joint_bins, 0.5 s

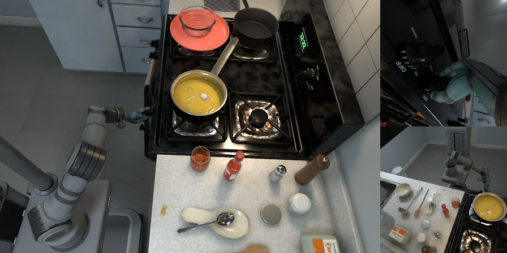R joints -32 39 55 112 71 -60 122, 301 460 866, 87 50 3, 1 6 -100, 35, tips 14 16 105, 20 64 106, 5 63 106. Torso joints 432. Camera 439 -152 1833, 4 49 -87, 100 2 5

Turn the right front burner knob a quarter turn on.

109 141 126 87 184 90 34 59 130 148 119 127 117 125 127 118 124 128
